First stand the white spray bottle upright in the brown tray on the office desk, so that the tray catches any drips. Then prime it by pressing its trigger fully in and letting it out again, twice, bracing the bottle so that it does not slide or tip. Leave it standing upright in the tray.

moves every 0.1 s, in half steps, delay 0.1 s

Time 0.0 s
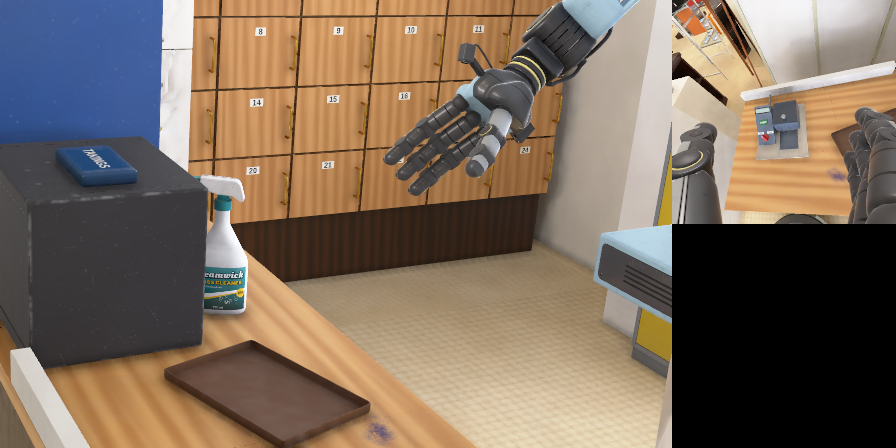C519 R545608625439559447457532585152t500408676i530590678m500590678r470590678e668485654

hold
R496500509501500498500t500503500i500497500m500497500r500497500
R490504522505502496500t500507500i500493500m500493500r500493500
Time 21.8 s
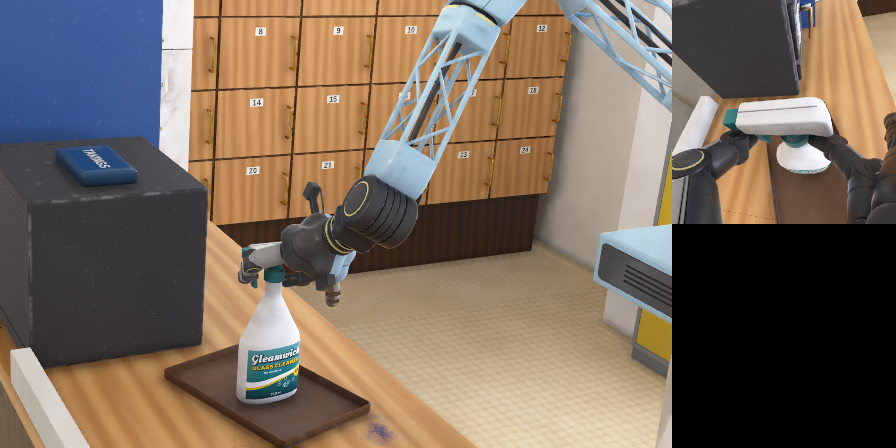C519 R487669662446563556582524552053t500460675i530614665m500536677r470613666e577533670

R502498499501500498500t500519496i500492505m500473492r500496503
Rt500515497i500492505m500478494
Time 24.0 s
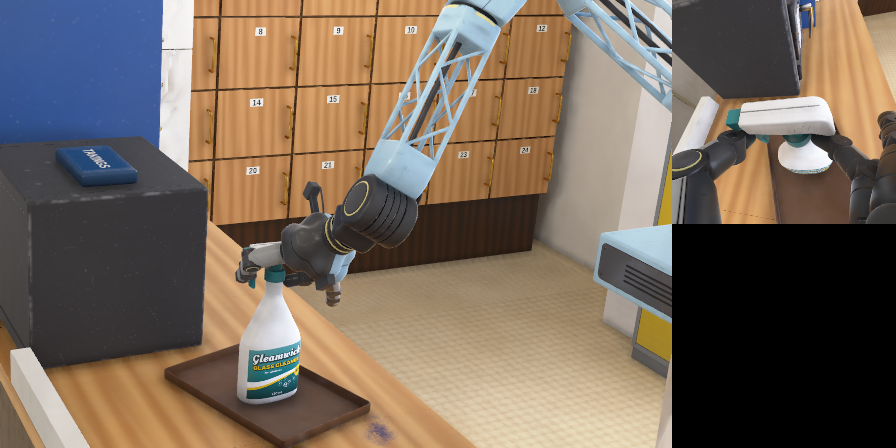C519 R487668662445562556582525552067t500454675i530615665m500544677r470618663e577533670

Ri500507494r500505496
hold
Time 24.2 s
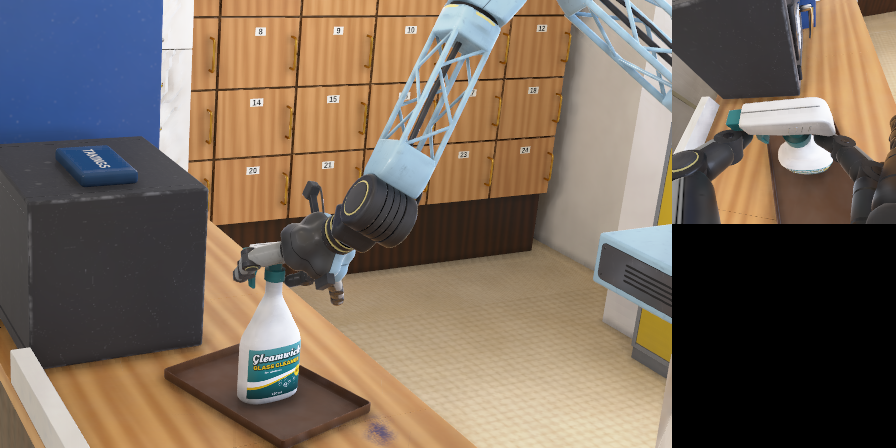C519 R487668662445562556582525552075t500450675i530623659m500548678r470623659e577533670

R501500498i500502498m500502500
R506496492t500496500i500503497m500505500
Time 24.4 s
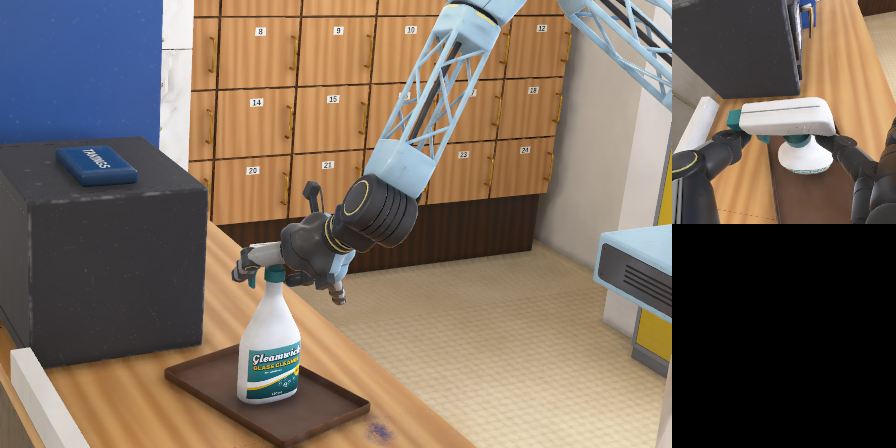C519 R487668662445562556582525552076t500449675i530620661m500548678r470625657e577533670

R510490485t500492500i500503497m500508500
R516482477t500489500i500505496m500510500
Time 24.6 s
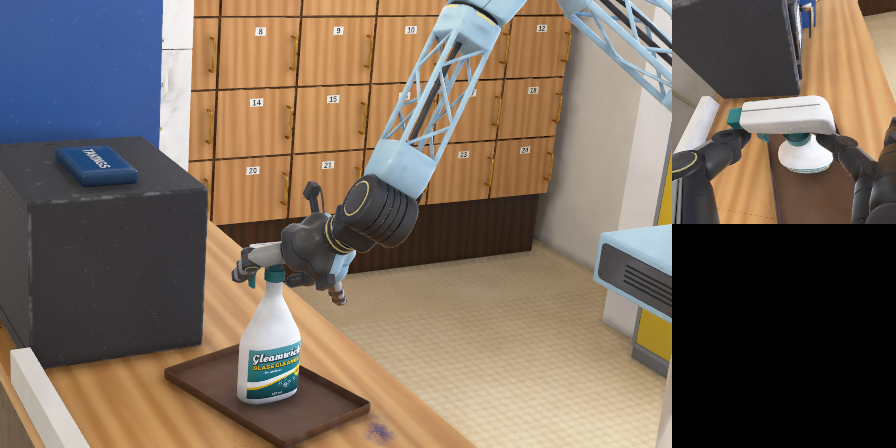C519 R487668661445562556582525552080t500447675i530621661m500551678r470625657e578532669

R520476469499500496500t500488500m500511500
R521462465497500490500t500489500i500505496m500510500
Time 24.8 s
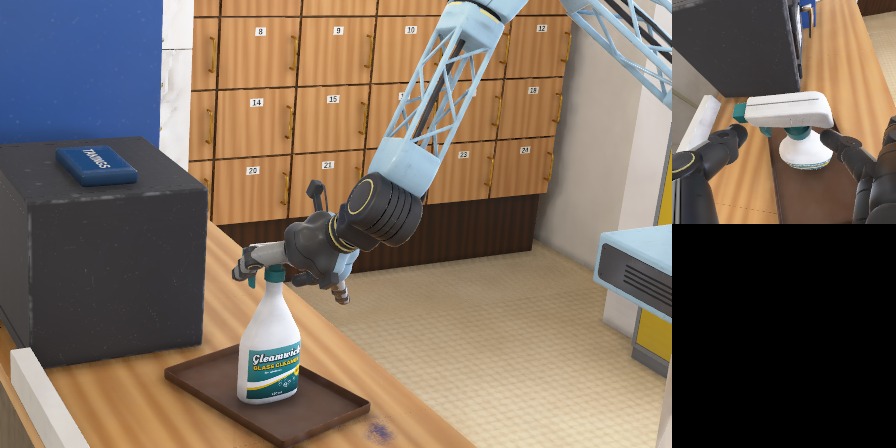C519 R489666658445563556582525552093t500441676i530621660m500557678r470625657e579530668

R520448467496500485500i500504497
R517436472494498479500t500496500i500502498
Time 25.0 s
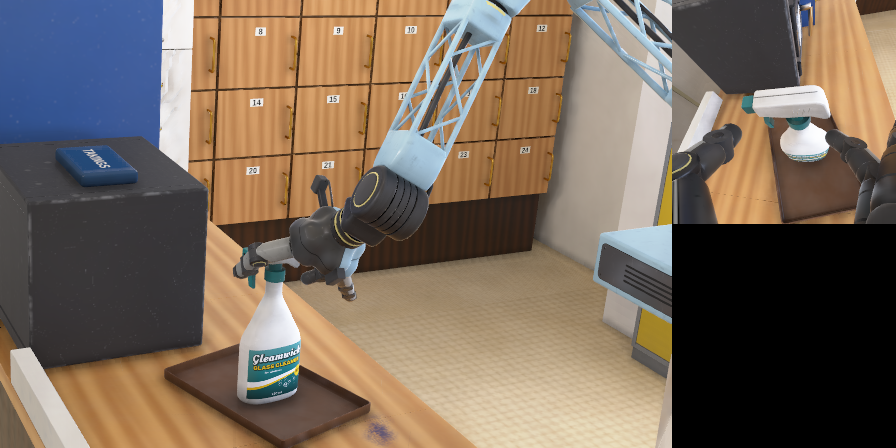C519 R491661654448565555583522552105t500435676i530624658m500563678r470625657e583526667

R514432477495498474500
R511434480495498474500
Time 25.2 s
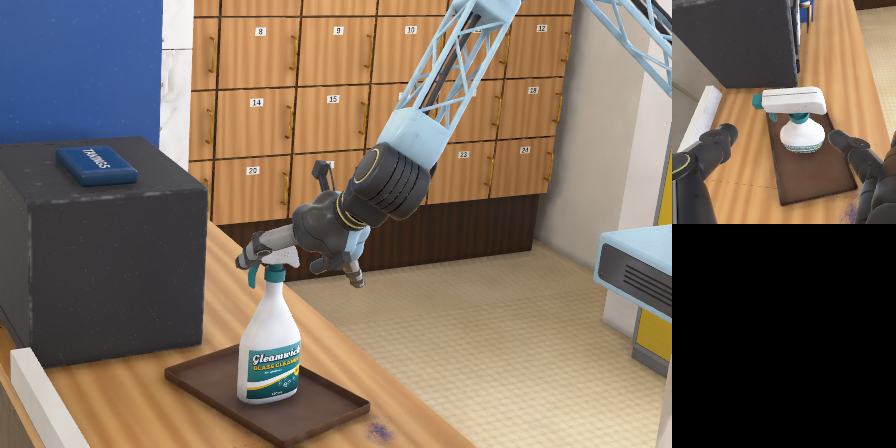C519 R493655651453570553584517552109t500433676i530624657m500565678r470625657e587522668

R509440481493498475500
R508448485494498479500
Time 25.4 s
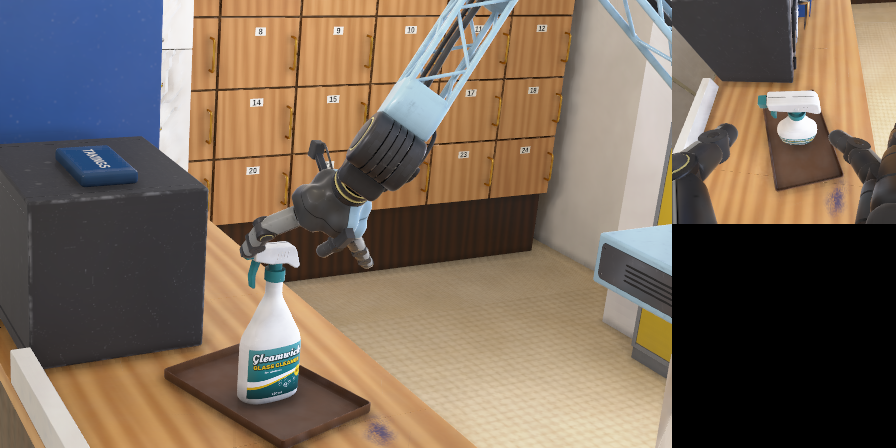C519 R495648649459575552584510553109t500433676i530623659m500565678r470625657e591519669

R507454490495498483500
R505464490498500484500
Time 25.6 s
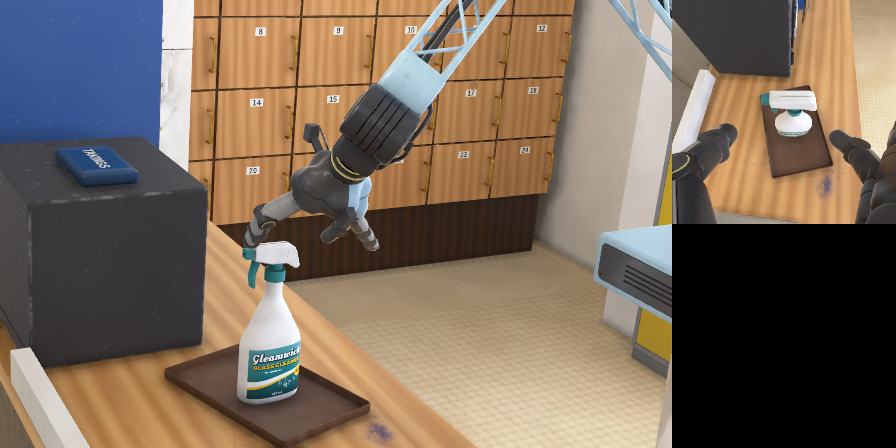C519 R496643647464579550585505553109t500432676i530623659m500565678r470625657e593517670

R504472493499500488500
R501484496498500494500
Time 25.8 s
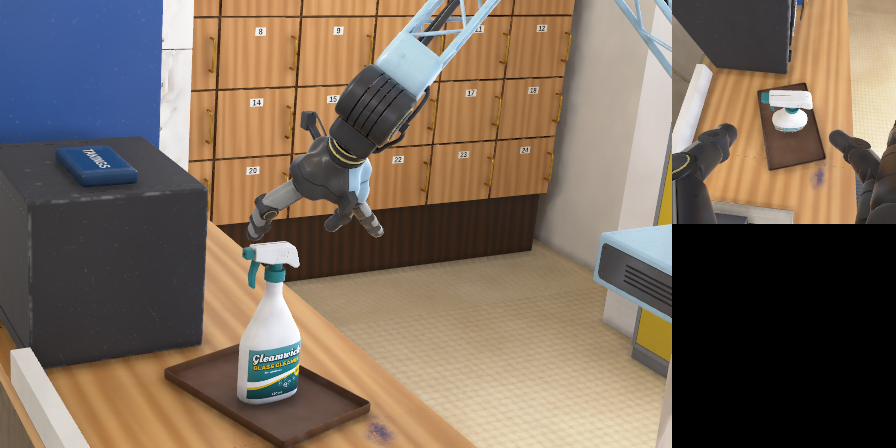C519 R496639646468581549585501553109t500432676i530623659m500565678r470625657e593516671

hold
hold
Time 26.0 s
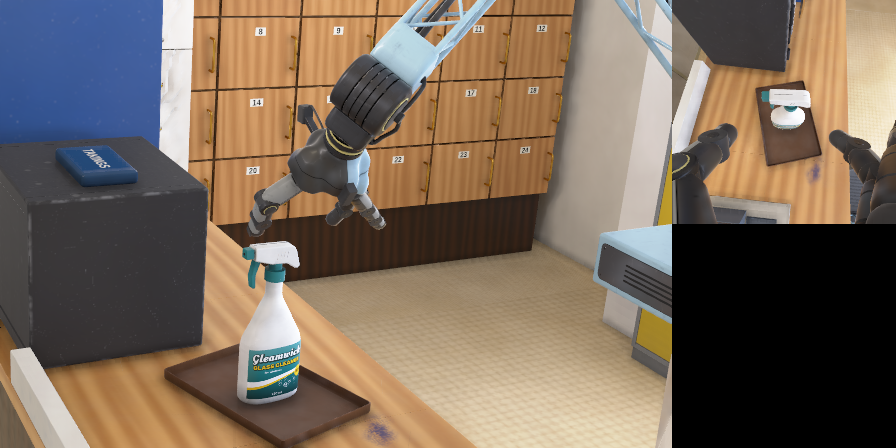C519 R496638646469582548585500553109t500432676i530623659m500565678r470625657e594516671

hold
hold
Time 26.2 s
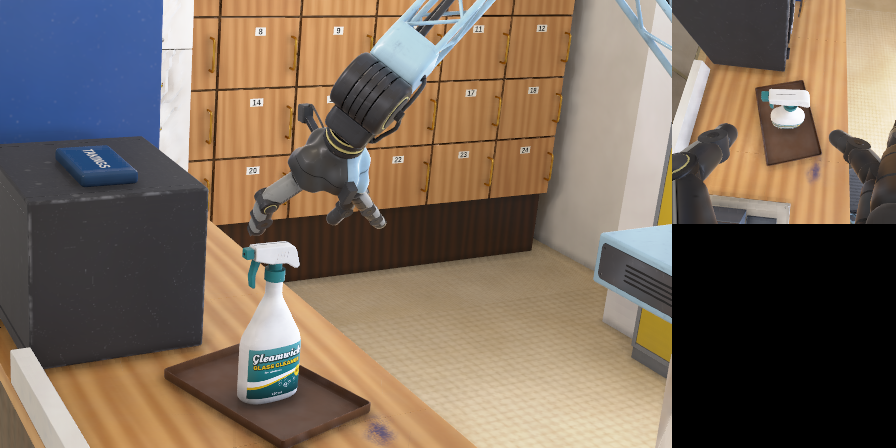C519 R496638646469582548585500553109t500432676i530623659m500565678r470625657e594516671

hold
hold
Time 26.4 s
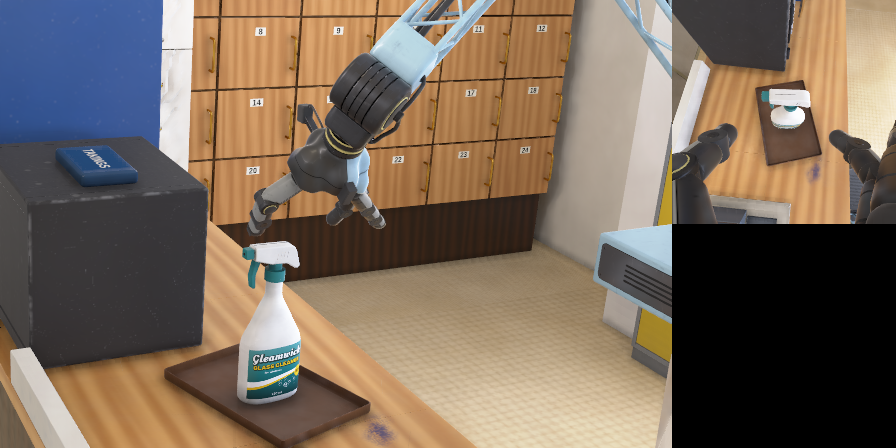C519 R496638646469582548585500553109t500432676i530623659m500565678r470625657e594516671

R501500502
hold
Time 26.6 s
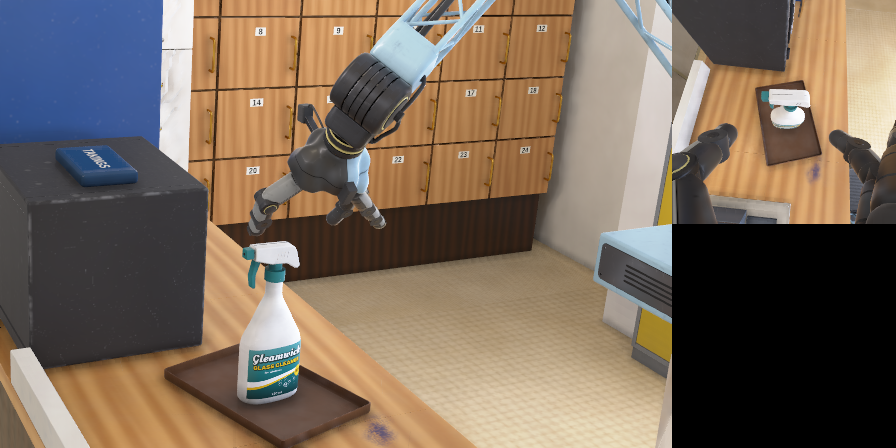C519 R496638646469582548585500553109t500432676i530623659m500565678r470625657e594516671

hold
R500500500
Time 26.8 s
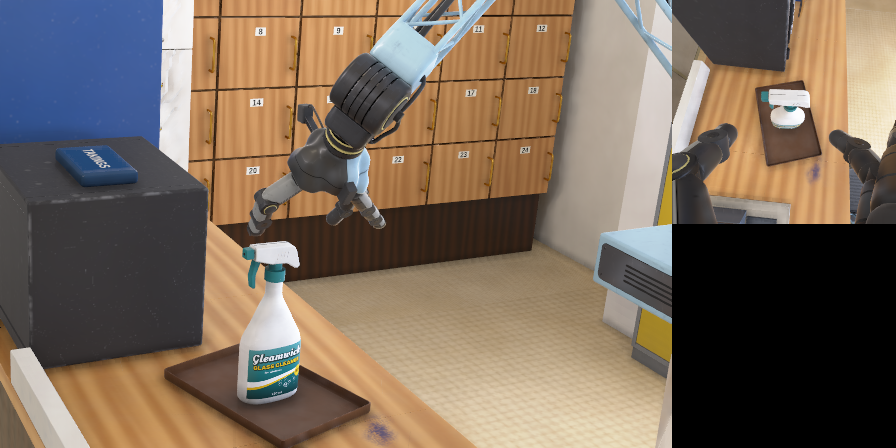C519 R496638646469582548585500553109t500432676i530623659m500565678r470625657e594516671

hold
hold
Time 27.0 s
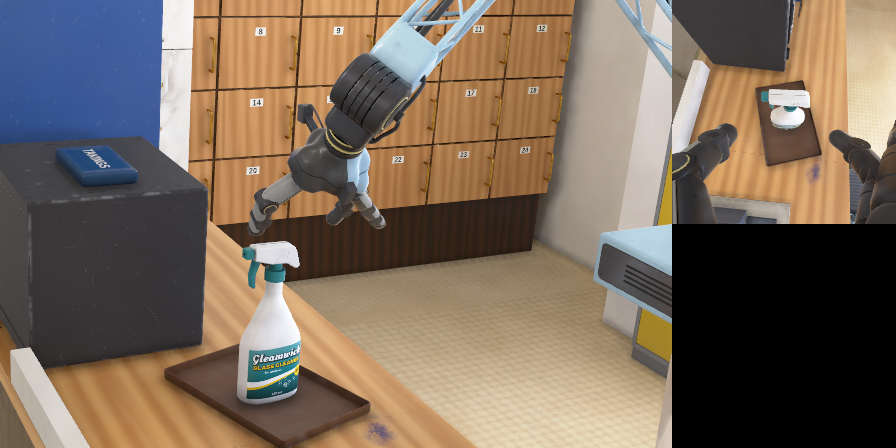C519 R496638646469582548585500553109t500432676i530623659m500565678r470625657e594516671

done
